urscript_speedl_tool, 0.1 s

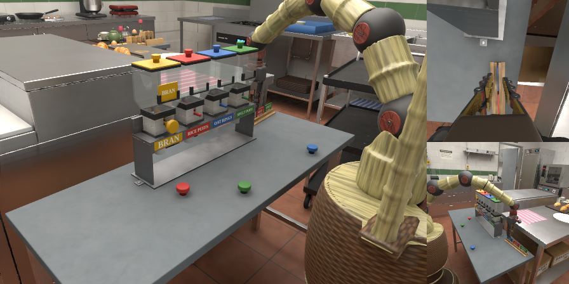R 184 481 1378, 0 100 -1, -82 1 57, 24. Base. Camera 566, 1 43 90, 100 -3 0

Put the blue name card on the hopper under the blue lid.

speedl(in_tool([0.000, 0.000, 0.045, 0.00, 0.00, 0.04]), a=5)
rq_move(209)
set_base([0.000, 0.000, 0.00])
